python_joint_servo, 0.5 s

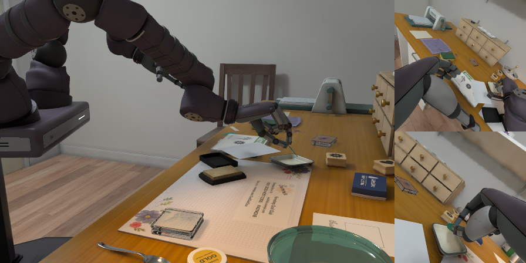R joints 23 56 32 93 12 -49 -56, 811 -215 60, 65 -9 -75, 75 -2 66, 0, tips 16 36 140, 15 47 141, 7 36 73, -9 34 64, -22 33 57. L joints -43 17 -13 137 44 -34 34, 527 0 195, 46 -71 -53, -78 -61 13, 114, tips 15 24 137, 21 -109 141, 4 -109 141, -13 -110 136, -28 -111 118. Torso joints 457. Camera 585 -1088 307, 0 97 -24, 100 0 -1
right.servo_j([0.399, 0.973, 0.563, 1.627, 0.206, -0.852, -0.986])
right.gripper.move(0.000)
right.move_thumb(0.016, 0.036, 0.140)
right.move_index(0.015, 0.047, 0.141)
right.move_middle(0.007, 0.036, 0.073)
right.move_ring(-0.009, 0.034, 0.064)
right.move_little(-0.022, 0.033, 0.057)
left.servo_j([-0.754, 0.299, -0.225, 2.391, 0.762, -0.588, 0.598])
left.gripper.move(0.114)
left.move_thumb(0.015, 0.024, 0.137)
left.move_index(0.021, -0.109, 0.141)
left.move_middle(0.004, -0.109, 0.141)
left.move_ring(-0.013, -0.110, 0.136)
left.move_little(-0.028, -0.111, 0.118)
torso.move(0.457)

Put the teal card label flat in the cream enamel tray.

right.servo_j([0.402, 1.014, 0.552, 1.590, 0.171, -0.847, -0.972])
right.move_thumb(0.016, 0.040, 0.139)
right.move_index(0.016, 0.043, 0.139)
right.move_middle(0.007, 0.035, 0.073)
